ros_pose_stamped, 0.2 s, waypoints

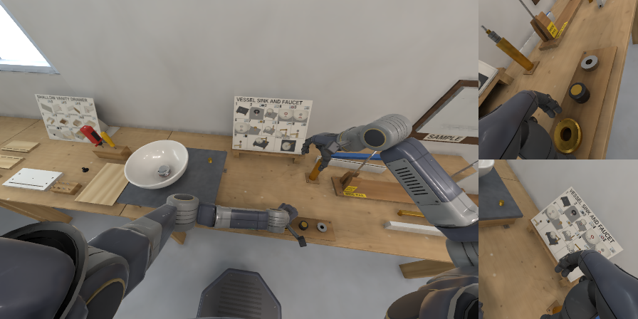R 518 -208 1103, 0 0 -100, 88 48 0, 70, tips 15 4 125, 23 89 126, 6 89 125, -10 40 66, -21 39 60. L 395 -172 797, 1 -1 -100, -75 66 -1, 69, tips 15 -5 125, 24 -88 126, 6 -88 125, -10 -40 66, -21 -39 60. Base. Camera 111 8 1540, 65 8 -76, 13 -99 0
right_pose: {position: {x: 0.5177, y: -0.2084, z: 1.1031}, orientation: {x: -0.511, y: -0.859, z: -0.001, w: 0.002}}
right_gripper: {position: 0.0698}
right_thumb: {thumb_x: 0.0151, thumb_y: 0.0044, thumb_z: 0.1245}
right_index: {index_x: 0.0234, index_y: 0.0891, index_z: 0.1257}
right_middle: {middle_x: 0.0063, middle_y: 0.0893, middle_z: 0.1250}
right_ring: {ring_x: -0.0099, ring_y: 0.0401, ring_z: 0.0663}
right_little: {little_x: -0.0213, little_y: 0.0393, little_z: 0.0597}
left_pose: {position: {x: 0.3946, y: -0.1724, z: 0.7970}, orientation: {x: -0.414, y: 0.910, z: -0.005, w: 0.001}}
left_gripper: {position: 0.0685}
left_thumb: {thumb_x: 0.0150, thumb_y: -0.0049, thumb_z: 0.1246}
left_index: {index_x: 0.0239, index_y: -0.0883, index_z: 0.1259}
left_middle: {middle_x: 0.0063, middle_y: -0.0885, middle_z: 0.1253}
left_ring: {ring_x: -0.0096, ring_y: -0.0403, ring_z: 0.0657}
left_little: {little_x: -0.0210, little_y: -0.0390, little_z: 0.0598}
base: {forward: 0.0000, left: 0.0000, turn_left: 0.000}

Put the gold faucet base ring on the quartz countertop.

right_pose: {position: {x: 0.5177, y: -0.2083, z: 1.1029}, orientation: {x: -0.511, y: -0.859, z: 0.000, w: 0.002}}
right_thumb: {thumb_x: 0.0152, thumb_y: 0.0042, thumb_z: 0.1245}
right_index: {index_x: 0.0234, index_y: 0.0893, index_z: 0.1257}
right_middle: {middle_x: 0.0062, middle_y: 0.0894, middle_z: 0.1250}
right_ring: {ring_x: -0.0099, ring_y: 0.0401, ring_z: 0.0664}
right_little: {little_x: -0.0210, little_y: 0.0395, little_z: 0.0598}
left_pose: {position: {x: 0.3944, y: -0.1724, z: 0.7843}, orientation: {x: -0.415, y: 0.910, z: -0.007, w: 0.001}}
left_gripper: {position: 0.0681}
left_index: {index_x: 0.0239, index_y: -0.0882, index_z: 0.1260}
left_middle: {middle_x: 0.0063, middle_y: -0.0883, middle_z: 0.1252}
left_ring: {ring_x: -0.0097, ring_y: -0.0403, ring_z: 0.0657}
left_little: {little_x: -0.0207, little_y: -0.0391, little_z: 0.0598}
base: {forward: 0.0000, left: -0.0001, turn_left: 0.000}
